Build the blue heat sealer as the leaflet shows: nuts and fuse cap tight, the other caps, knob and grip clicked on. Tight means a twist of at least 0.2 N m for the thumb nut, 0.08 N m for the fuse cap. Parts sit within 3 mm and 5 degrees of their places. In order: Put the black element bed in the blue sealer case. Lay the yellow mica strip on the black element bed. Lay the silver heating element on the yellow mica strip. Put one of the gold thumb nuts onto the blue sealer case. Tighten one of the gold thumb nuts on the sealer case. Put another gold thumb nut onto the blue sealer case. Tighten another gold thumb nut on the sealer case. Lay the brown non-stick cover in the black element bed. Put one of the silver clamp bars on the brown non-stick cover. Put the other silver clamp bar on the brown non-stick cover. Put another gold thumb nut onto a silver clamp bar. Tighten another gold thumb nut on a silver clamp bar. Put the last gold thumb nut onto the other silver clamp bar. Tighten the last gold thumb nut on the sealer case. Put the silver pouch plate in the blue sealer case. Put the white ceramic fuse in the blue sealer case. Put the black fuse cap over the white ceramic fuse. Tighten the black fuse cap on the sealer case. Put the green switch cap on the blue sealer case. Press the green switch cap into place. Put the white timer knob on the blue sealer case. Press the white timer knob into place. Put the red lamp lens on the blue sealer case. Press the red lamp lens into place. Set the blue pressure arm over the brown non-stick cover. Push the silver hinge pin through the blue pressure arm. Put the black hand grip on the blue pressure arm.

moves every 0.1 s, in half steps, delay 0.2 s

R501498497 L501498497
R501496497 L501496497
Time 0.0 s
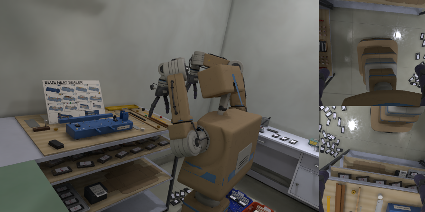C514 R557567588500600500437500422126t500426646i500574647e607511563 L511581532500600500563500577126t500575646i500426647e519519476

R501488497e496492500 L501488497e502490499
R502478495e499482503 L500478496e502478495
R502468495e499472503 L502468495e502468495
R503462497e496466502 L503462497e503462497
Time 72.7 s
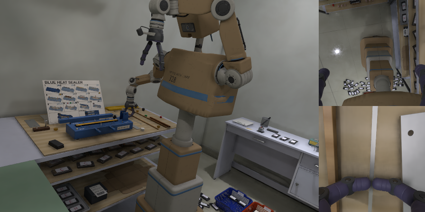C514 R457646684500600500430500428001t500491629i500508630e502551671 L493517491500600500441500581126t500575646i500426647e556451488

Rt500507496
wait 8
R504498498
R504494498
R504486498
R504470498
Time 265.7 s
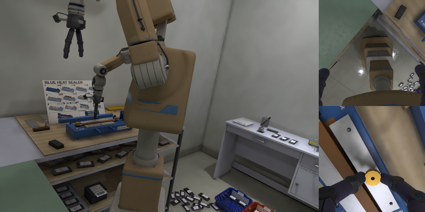C514 R411622597497600500478500597018t500484646i500518646e453517613 L416516475500600500504500600126t500575646i500426647e465451433

R506506499
R506506499
hold
hold
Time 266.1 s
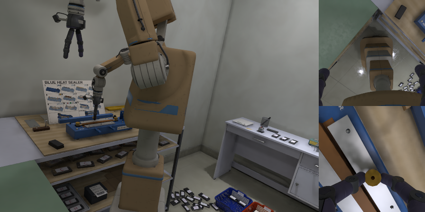C514 R411623596496600500478500598018t500484646i500518646e453518613 L416517475500600500504500600126t500575646i500426647e465451434

R506490499
R506478499
R504480498
R503488497
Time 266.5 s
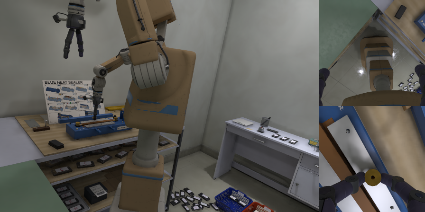C514 R411622597497600500478500598018t500484646i500518646e453517613 L416517475500600500504500600126t500575646i500426647e465451434

hold
hold
R504498498497500508500
R506500499494500516500
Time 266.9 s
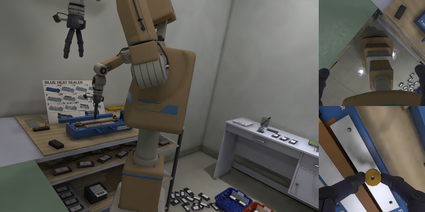C514 R412620597497600500478500598018t500484646i500518646e453516614 L416517475500600500504500600126t500575646i500426647e465451433

R506500499492500521500
R506500499492500521500
R506500499492500521500
R506502499492500521500
